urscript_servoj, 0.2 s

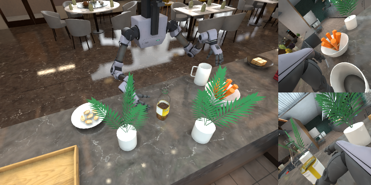R joints 6 29 104 59 -33 51, 603 -309 131, 48 83 -29, 87 -48 5, 96, tips 15 -12 123, 26 105 124, 5 106 125, -16 106 122, -40 102 103. L joints 26 34 127 36 -110 21, 492 367 233, 0 0 -100, -100 0 0, 96, tips 15 12 123, 26 -105 124, 5 -106 125, -16 -106 122, -40 -102 103. Torso joints 409. Base. Camera 1257 -662 883, -69 30 -66, 42 91 -2
servoj([0.1026, 0.5131, 1.8147, 1.0214, -0.5816, 0.8817]) # right
rq_move(0) # right
set_thumb([0.015, -0.012, 0.123]) # right
set_index([0.026, 0.105, 0.124]) # right
set_middle([0.005, 0.106, 0.125]) # right
set_ring([-0.016, 0.106, 0.122]) # right
set_little([-0.040, 0.102, 0.103]) # right
servoj([0.4507, 0.5953, 2.2243, 0.6242, -1.9179, 0.3703]) # left
rq_move(0) # left
set_thumb([0.015, 0.012, 0.123]) # left
set_index([0.026, -0.105, 0.124]) # left
set_middle([0.005, -0.106, 0.125]) # left
set_ring([-0.016, -0.106, 0.122]) # left
set_little([-0.040, -0.102, 0.103]) # left
set_torso([0.409])
set_base([0.000, 0.000, 0.0000])

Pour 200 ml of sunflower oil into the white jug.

servoj([0.1303, 0.4812, 1.7281, 1.2047, -0.4810, 0.7765]) # right
